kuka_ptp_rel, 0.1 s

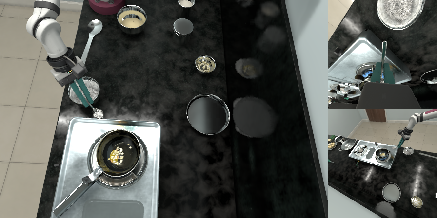R joints 3 48 63 6 60 106, 598 36 181, 34 28 -90, -68 73 -3, 6. Camera 889 221 862, -38 7 -92, -3 100 9

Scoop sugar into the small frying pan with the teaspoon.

PTP_REL {A1 -1.45, A2 3.31, A3 -6.38, A4 -2.45, A5 1.83, A6 4.26}
GRIP(0.3)
